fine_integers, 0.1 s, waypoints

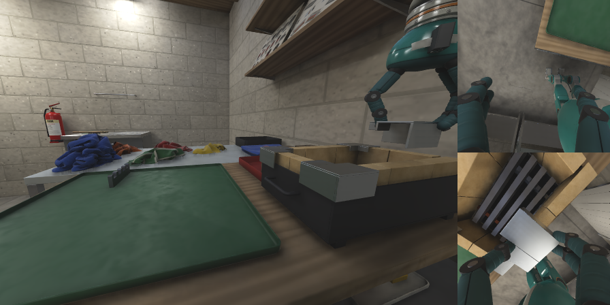R 299 -456 208, 0 1 -100, -83 -55 0, 56, tips 0 -36 145, 12 38 146, -12 36 146. L 301 364 303, 0 0 -100, 0 -100 0, 126, tips 0 75 145, 12 -74 147, -12 -74 147. Base. Head -26 12. Camera 188 -41 208, 88 -43 -20, -43 -90 0
29900,-45574,20846,-27626,14854,57,5583,0,-3625,14479,1151,3782,14626,-1151,3554,14607,30072,36386,30347,31391,30,-45,12610,0,7515,14544,1151,-7407,14654,-1152,-7407,14654,0,0,0,-4491,2015

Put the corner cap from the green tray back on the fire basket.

27999,-54358,20638,-27898,14519,-17,4130,0,-44,13176,1151,814,13844,-1152,586,13813,30060,36372,30306,31412,30,3,12610,0,7515,14544,1152,-7408,14653,-1152,-7408,14653,-4,-6,-10,-4475,2014
